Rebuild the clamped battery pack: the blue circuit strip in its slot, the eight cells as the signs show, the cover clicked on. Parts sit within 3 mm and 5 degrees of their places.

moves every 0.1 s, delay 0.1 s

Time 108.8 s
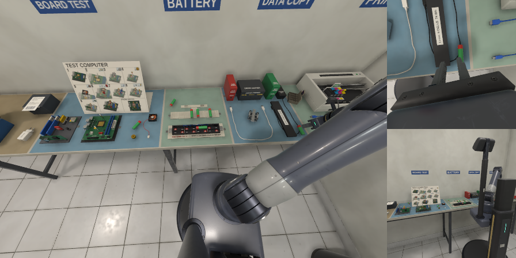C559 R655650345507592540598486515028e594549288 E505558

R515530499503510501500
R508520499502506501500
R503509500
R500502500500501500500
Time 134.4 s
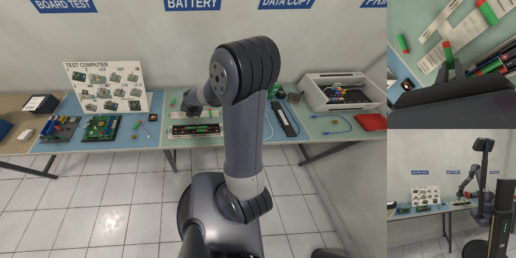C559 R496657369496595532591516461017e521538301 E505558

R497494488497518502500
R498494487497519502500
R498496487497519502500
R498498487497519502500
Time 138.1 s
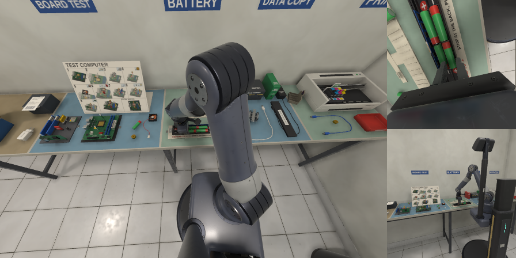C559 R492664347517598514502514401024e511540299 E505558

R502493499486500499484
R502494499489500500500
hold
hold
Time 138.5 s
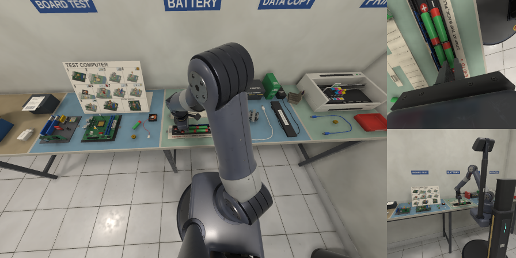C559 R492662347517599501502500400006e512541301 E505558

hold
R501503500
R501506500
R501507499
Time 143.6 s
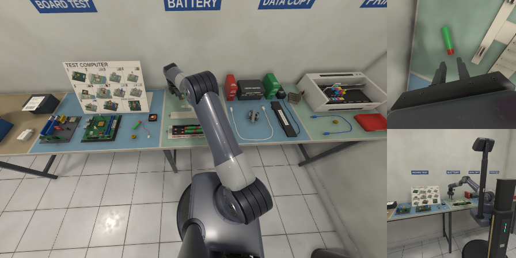C559 R475663413505598521565512425028e506574331 E505558

R513495509500503500500
R516498511500504500500
R515502510500503500500
R510501506500502500500
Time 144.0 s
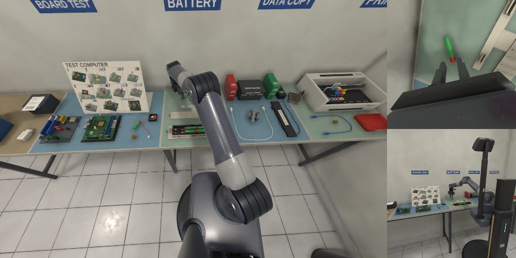C559 R481662417506598520561512422028e509576333 E505558

hold
R500499499
hold
R500500499
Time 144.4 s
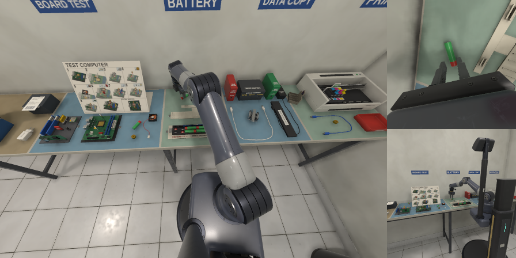C559 R482663418507598520561512421028e509577333 E505558

R500504499
R500509499
R500511499
R500511499
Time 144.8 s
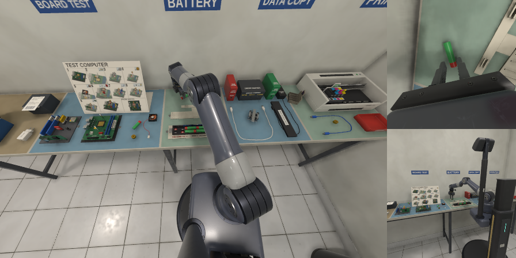C559 R481666418507598520561512421028e508579334 E505558

R500508499
R500505498501499500484
R500502499
R501500499500500500500
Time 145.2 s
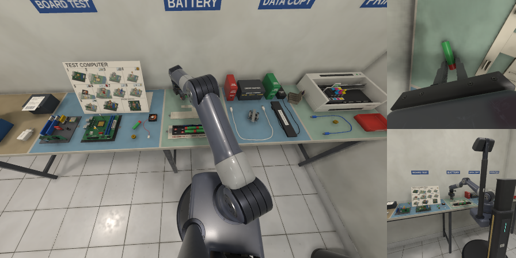C559 R481669418507598521561512422017e508579334 E505558

hold
hold
R501491499
R501483497500501500500
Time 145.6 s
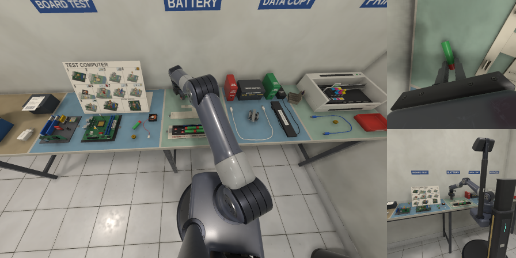C559 R481668418507598520561512422017e508579334 E505558

R499478485500504501500
R497478470500508502500
R496480457499511503500
R496483450498513503500
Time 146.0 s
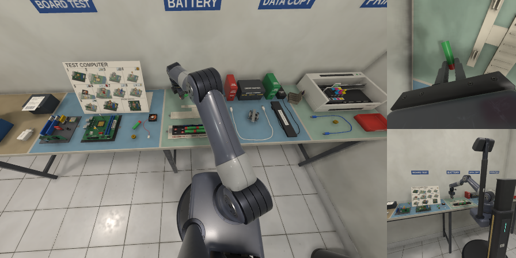C559 R480659406506598519552513416017e509566327 E505558

R495487448498514502500
R494490448499514502500
R494495448499513502500
R495498447499514503500
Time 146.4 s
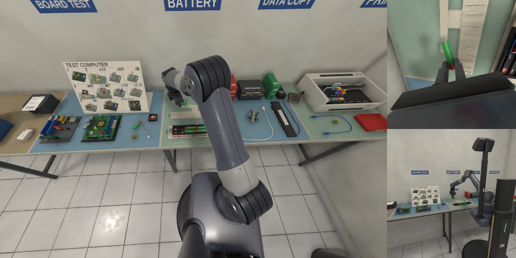C559 R477656384507598516533513407017e509552314 E505558

R495503448498514503500
R495506447498514502500
R495508450498513502500
R496508455499511502500
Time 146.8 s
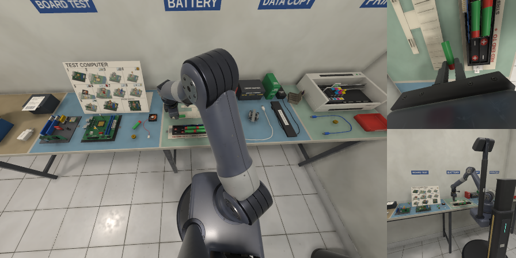C559 R475658362506599513513512402017e508544304 E505558

R497506466499509501500
R498503478499506501500
R499501489
hold
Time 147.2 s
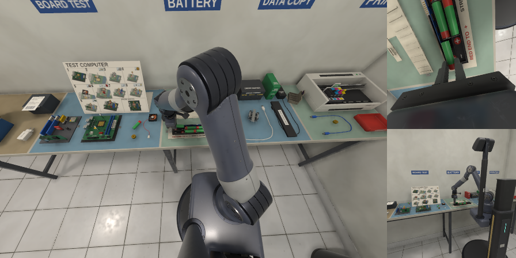C559 R474660351506599511503511401017e507542300 E505558

hold
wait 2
R501504500498500498500
R501508500496500497500
R500509500
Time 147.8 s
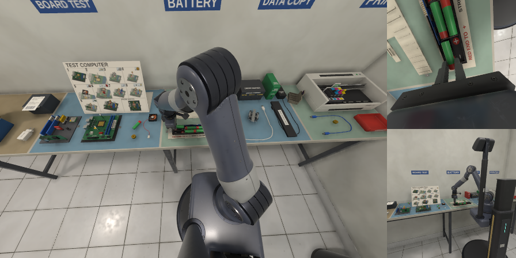C559 R474662352508599509503509400017e506544302 E505558

R501508500
R502506500
R503504499
R503503499
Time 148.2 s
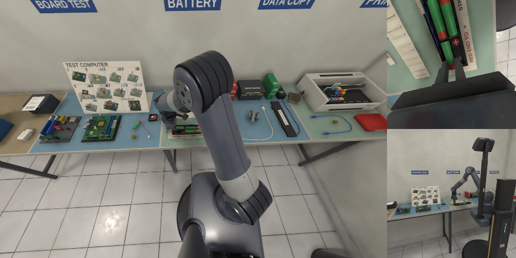C559 R474665352508599508504507400017e505545303 E505558

R504503499500500499510
R504503499500500499506
R502501500
hold
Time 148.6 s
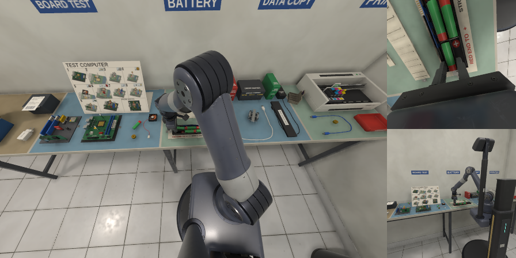C559 R475665352508599508504508400023e505545303 E505558

hold
hold
R502494499496500500500
R502488499492500500485
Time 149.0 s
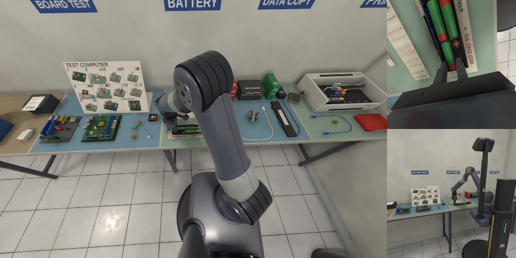C559 R475665351509599506504505400023e505545303 E505558

R502490500
hold
R500499499
hold
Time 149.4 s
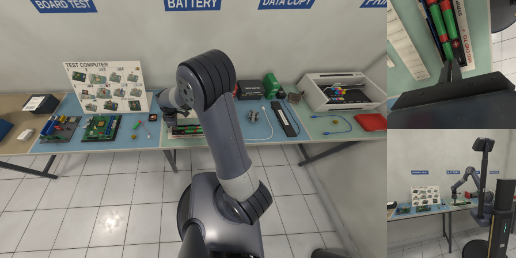C559 R475662352509600501504501400006e506545304 E505558

R501502499
R501506500
R501507500
R501508499
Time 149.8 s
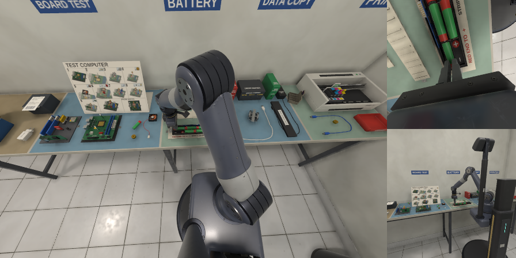C559 R475664352508600501504501400006e506546305 E505558

hold
hold
R501498499
R501490499499499499522
R498475500500496500500
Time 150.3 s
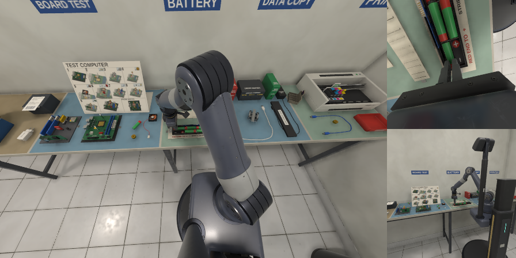C559 R475663351509600501504500400006e506545304 E505558

R493464501501493501500
R484463501502489501500
R474469502502485501500
R463481502502483501500
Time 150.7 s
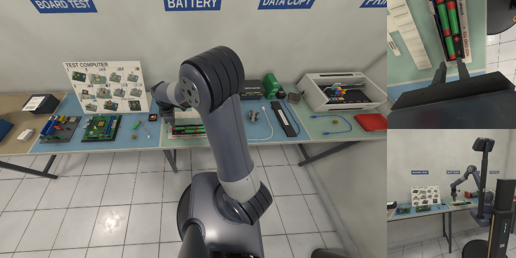C559 R470650352507600504517502401028e507541298 E505558

R455492503502482501500
R451498503503482501500
R451499503503482501500
R451500503503482500500
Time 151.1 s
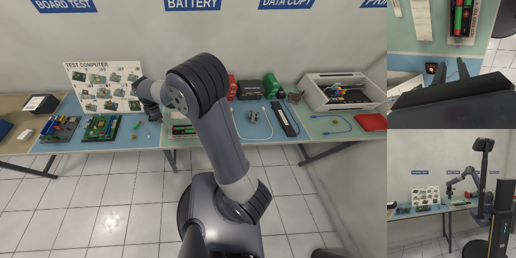C559 R450646354505599509542506410028e498546298 E505558

R451500504503483500500
R451500503503483500500
R453502503504482500500
R458510503504482500500
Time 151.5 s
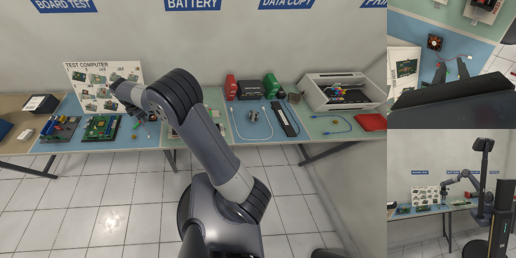C559 R429646355502599514565509424028e486556300 E505558

R464518502503483500500
R473528502503484499500
R481533501504485499500
R488527501503489500500
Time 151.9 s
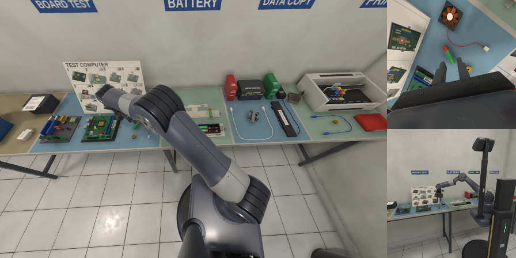C559 R414656357500598519582511444028e477567302 E505558

R493517500502493500500
R498507500
hold
R501499500
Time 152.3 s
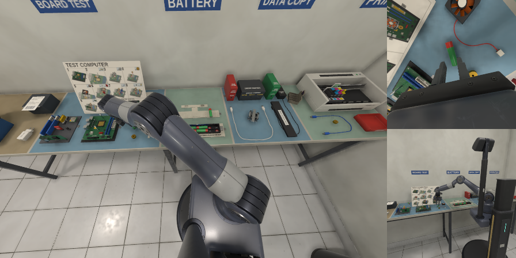C559 R411663357498598522587512451028e476570302 E505558

hold
R501500499
R502504499499500501500
R503509499
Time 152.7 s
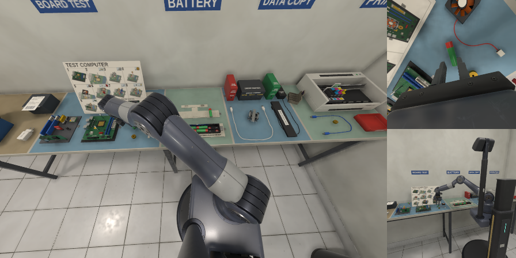C559 R411663357498598521586512451028e476570302 E505558

R503513499
R501513498
R501509498
R500505499500500500484
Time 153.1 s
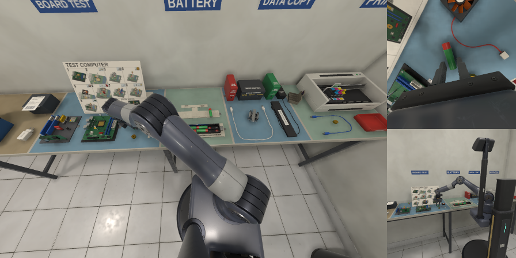C559 R412669357498598521586512451028e475572303 E505558

hold
R501500500
hold
hold
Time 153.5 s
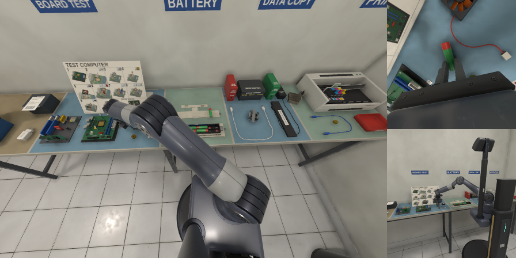C559 R412669357498598521586512451017e475573303 E505558

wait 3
R501490500
R502479500500501501500
R507466498500506502500
R514459497499511502500
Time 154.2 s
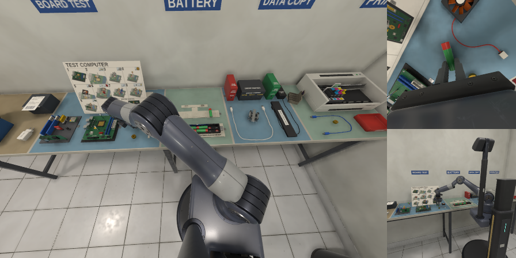C559 R412664357497598521585513450017e477568302 E505558

R522457496498515503500
R529464495498518504500
R539476493498519504500
R547489492498518503500
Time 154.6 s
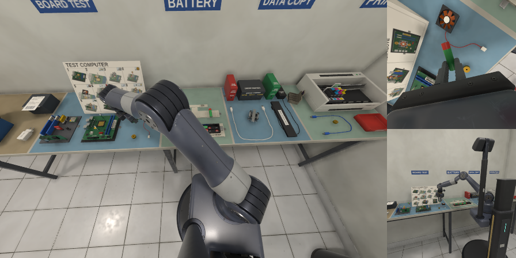C559 R423647355497598519570516431017e488554298 E505558

R552496492498518503500
R553498491498519504500
R554499491498519504500
R554499491498518503500
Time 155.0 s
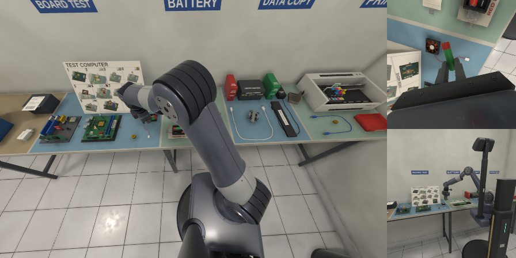C559 R445646351496598517547517414017e502542294 E505558

R553500491498518502500
R550504491498519503500
R541517493498519503500
R531529495498517502500
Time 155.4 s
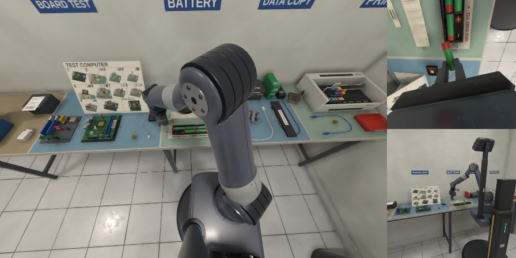C559 R467648348495599515520516403017e512536291 E505558

R520530496498513502500
R513522497499509501500
R506511498500505500500
hold
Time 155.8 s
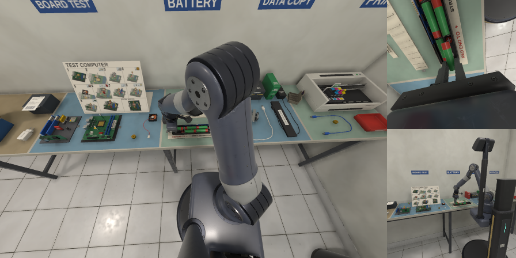C559 R474659346496599514503514401017e511538295 E505558

hold
R501499500
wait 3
R502500500
hold
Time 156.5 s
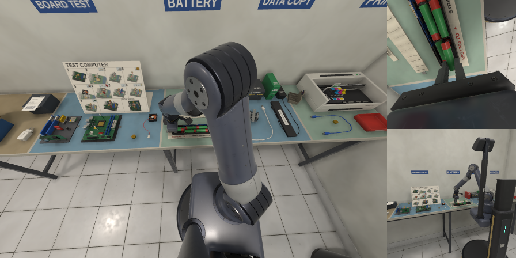C559 R474660346496599514502514401017e511538295 E505558

hold
hold
R501503499500500502500
R501508499
R501509500499501501500
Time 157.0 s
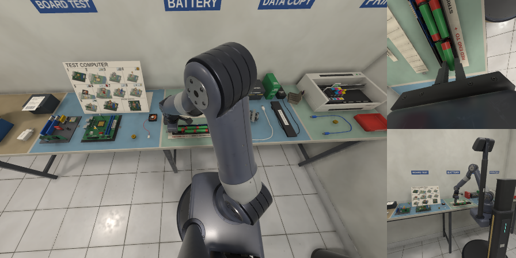C559 R474661346495599514502514401017e511539296 E505558

R501508500
R502506500
R503504499
R503501499
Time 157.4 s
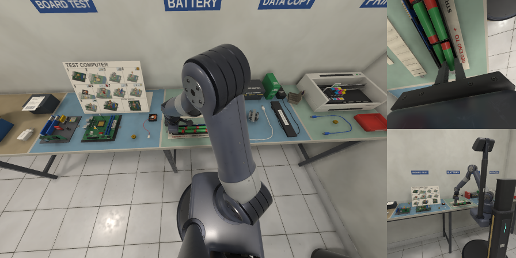C559 R475664346495599513501513401017e510540298 E505558

R503500499500500500510
R502500500500500501507
hold
hold
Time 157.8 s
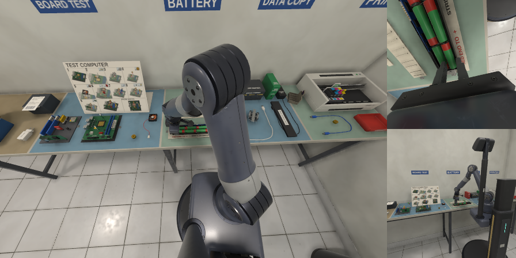C559 R475665346494599513501513401024e510540299 E505558

hold
hold
R502496499493500499500
R502493499486500499484
R501494499489500500500
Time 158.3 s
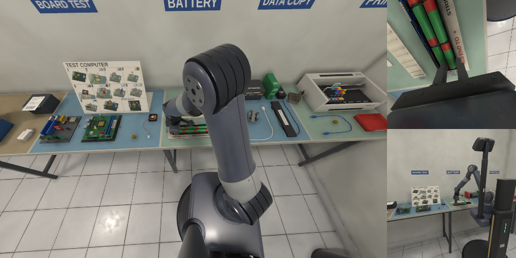C559 R476664346495600506501506400024e510541300 E505558

hold
R501499499
R501500500
R501503500500500500500
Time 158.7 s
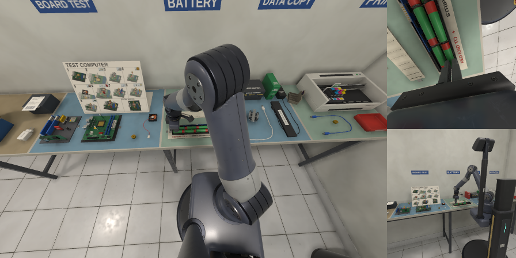C559 R476663346495600500501500400006e511542301 E505558

R501505500
R501506499
R501507499
hold
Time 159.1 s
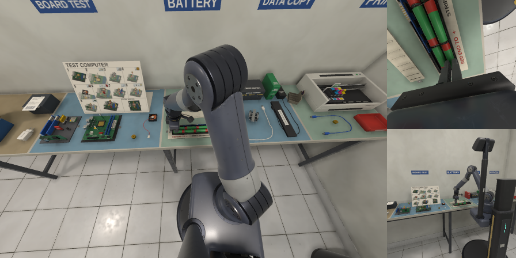C559 R475664346495600500501500400006e510542302 E505558

hold
R501508499
R501510499
hold
R501511499
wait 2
R501503499
